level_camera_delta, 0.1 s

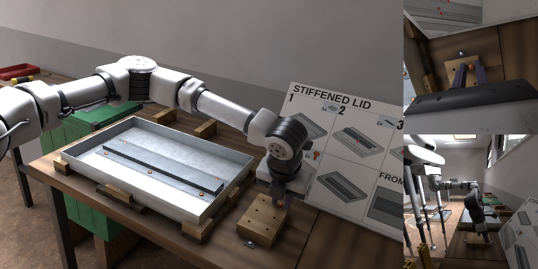R 218 492 598, 19 93 31, 85 0 -52, 21. Base. Camera 540, 2 47 88, 100 -5 0

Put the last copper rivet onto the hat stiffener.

R499500500500501500479 B500500500
